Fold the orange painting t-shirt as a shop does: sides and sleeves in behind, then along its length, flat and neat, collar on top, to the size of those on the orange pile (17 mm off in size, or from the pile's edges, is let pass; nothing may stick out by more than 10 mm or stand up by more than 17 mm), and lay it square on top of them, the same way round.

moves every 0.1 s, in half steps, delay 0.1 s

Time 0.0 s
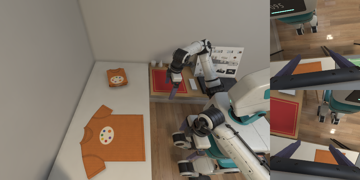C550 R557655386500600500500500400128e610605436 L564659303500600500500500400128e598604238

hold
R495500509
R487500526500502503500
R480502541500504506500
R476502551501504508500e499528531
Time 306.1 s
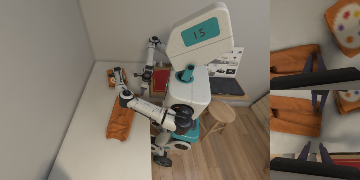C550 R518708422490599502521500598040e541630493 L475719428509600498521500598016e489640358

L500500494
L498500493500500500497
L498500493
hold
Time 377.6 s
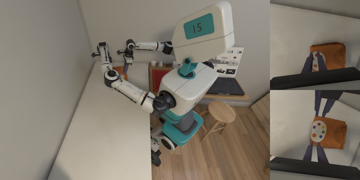C550 R479683463478598495475500597018e567629475 L445684456501600500475500597018e467625384

hold
hold
hold
hold
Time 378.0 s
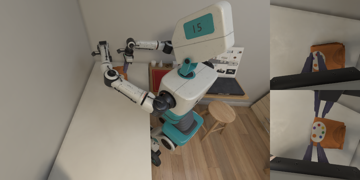C550 R479682463479598495475500597018e567629475 L445683455500600500475500597018e467625384

hold
R500502500
hold
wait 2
R506498500499500501506 L502502507501500499504
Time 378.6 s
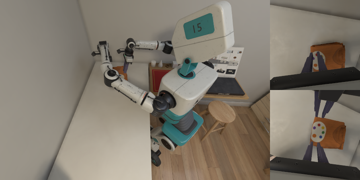C550 R479683463479598495475500597018e567629475 L445683455500600500475500597018e467625384

R511496499500500503514 L502504513503500500506
R516494500 L505506518504500501500
R518492498500500503508 L506508524506500502500
R524488497502500504500 L507510528506500502500
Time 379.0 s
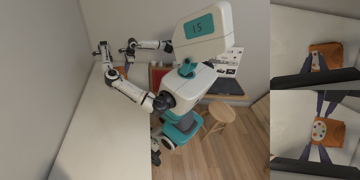C550 R482681463476597495475499597040e571629479 L446684459499600503475497597024e468625386

R528486498502500504508 L509514529506500502504
R531484495502500504500 L509516529504500501500
R532482494502500504508 L510518528503500500500
R534478492503500505500 L511522526503500500500
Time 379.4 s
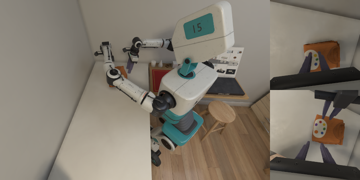C550 R488678462473596497476497597056e576628483 L448687465499600506475494597028e469627389

R535476488503500505508 L511524523
R533476487502500504500 L508526518
R529480488502502504508 L506528511e505506507
R525482487 L503530505
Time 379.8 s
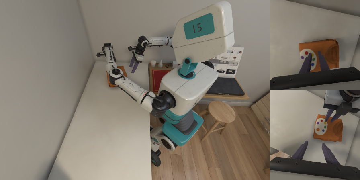C550 R495673460469595499476493597072e584625488 L450693470499600507475493597028e472630393

R521484489501500501508 L500530503
R516488491 L499532501
R512490492501500501500 L500528500
R508492494 L500522500
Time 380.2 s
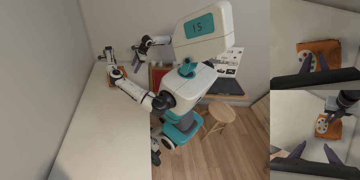C550 R500670457467594500477492597080e587623490 L450699470499600507475493597028e472632393

R504494496 L500516500
R503498497
L500504500
hold
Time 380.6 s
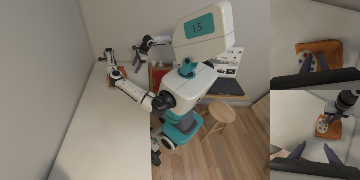C550 R501669457467594501477491597080e588622490 L450702470498600507475493597028e472634393

hold
hold
L500490500
L500478500
L500468500
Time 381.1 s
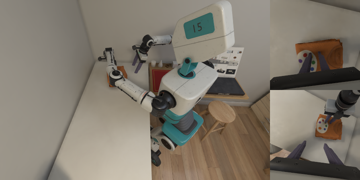C550 R501669457467594501477491597080e588622490 L450701470498600507475493597028e472634393

L500462500
L500456500
L501450499500500500512
L504446490499500501500
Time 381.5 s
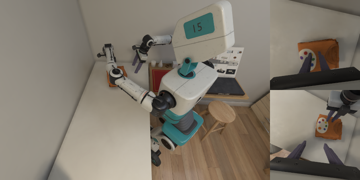C550 R501669457467594501477491597080e588622490 L450692470498600507475493597028e472630393

L507444480497500503522e493464481
L511446467496500504500
L513448458496500504511
L513456455496500504500
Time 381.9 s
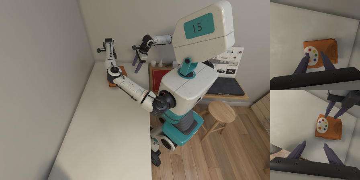C550 R501669457467594501477491597080e588622490 L452679464495600505476494597059e470623389

L510464455496500504510
L510472455496500504500
L509478454496498504510
L506482457
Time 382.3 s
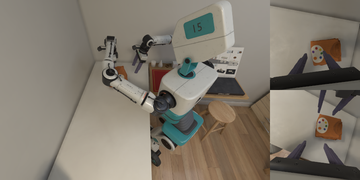C550 R501669457467594501477491597080e588622490 L455672455491600503476495597079e466618380

L506486460496500502500
L505492467e493488475
L503494476499500501500
L502498486
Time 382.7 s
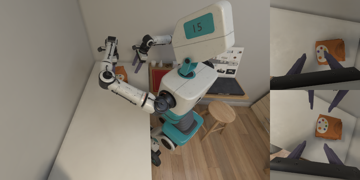C550 R501669457467594501477491597080e588622490 L456669446489599501475496597080e463616372

L501500496
hold
hold
R499504504 L498502506
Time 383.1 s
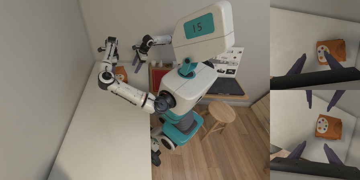C550 R501669457467594501477491597080e588622490 L456669445489599501475496597080e462616370

R496508510500500500493 L498504511500500500494
R495512517 L497508519501500499500
R496516520500500500486 L496512520501500499487
R493520523 L493514523501500499500
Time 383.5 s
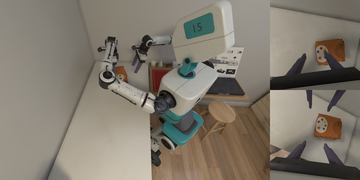C550 R500671459467594501477491597074e588623490 L455670448490599502475496597080e463616373

R490522526500500500494 L493516526500500497491
R490526529500500497500 L493518529503500497500
R492530530500500497493 L493520532503502497494
R489532530 L493524532503500497500
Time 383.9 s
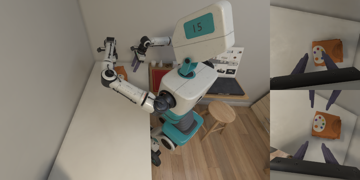C550 R498677466468595500477492597053e589627491 L453675455492600503476496597055e465619379

R488534532501500501493 L493526532503500497494
R488538532 L491528532
R486540531500500500493 L489530533503500497494
R486542531 L491534532504500496500
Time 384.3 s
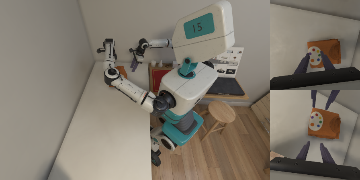C550 R495684472468595501477491597038e589631492 L452680461494600504476495597043e467622384

R485542529500500500493 L491534532504500496493
R487542526 L490534529
R487542523501500501493 L492534525503500500494
R487540515 L495536517504500498500
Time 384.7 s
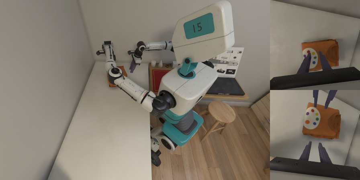C550 R492695479468595500476492597025e587637491 L450689468498600506475494597030e472628392

R486536509 L496534510
R488532505 L498534506
R490528505 L500532503e499506501
R492524501 L500530500e497508500
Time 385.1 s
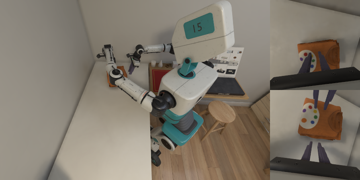C550 R489702481468595501476491597025e585640490 L449696470499600507475493597030e472631393

R493520499 L500526500500500500500e499510499
R494514500 L500524500e499514499
R494510500 L500516500e499510499
R493506499 L500510500
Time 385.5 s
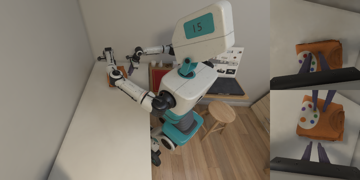C550 R488706481468595501477491597025e584642489 L449701470498600507475493597030e472633393

R491502498
R489500498
R487500497
R487500497
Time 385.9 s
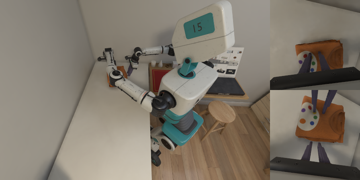C550 R485706480468595501476491597025e582643488 L449702470498600507475493597030e472634393

R487500497
R487500497
R489500498
R490500499
